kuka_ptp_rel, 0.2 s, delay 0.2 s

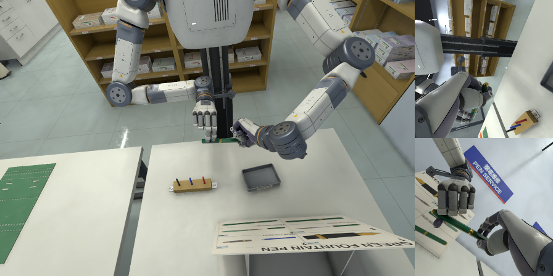R joints 25 28 -89 119 -63 -89 81, 431 -38 236, 79 -8 -61, 62 11 78, 10, tips 15 33 125, 25 58 125, 7 59 126, -10 43 56, -22 42 51. L joints 56 30 -73 79 -63 91 26, 436 42 205, -7 -68 -73, 100 -6 -4, 0, tips 37 -59 113, 21 -42 66, 5 -40 64, -10 -37 59, -22 -37 55. Torso joints 907. Base. Camera 863 4 755, -64 -7 -76, 2 99 -11

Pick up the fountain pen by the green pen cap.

R: PTP_REL {A1 -0.68, A2 0.69, A3 -0.52, A4 3.56, A5 -0.38, A6 -0.93, A7 -2.51}
R: GRIP(29.7)
R: SET_thumb({thumb_x -0.2, thumb_y -6.8, thumb_z -0.3})
R: SET_index({index_x 0.1, index_y 7.8, index_z -0.5})
R: SET_middle({middle_x 0.0, middle_y 7.9, middle_z -0.7})
R: SET_ring({ring_x 0.1, ring_y -1.8, ring_z 3.1})
R: SET_little({little_x -0.4, little_y -1.0, little_z 1.6})
L: PTP_REL {A1 -0.02, A2 0.04, A3 0.00, A4 0.13, A5 -0.02, A6 -0.05, A7 0.06}
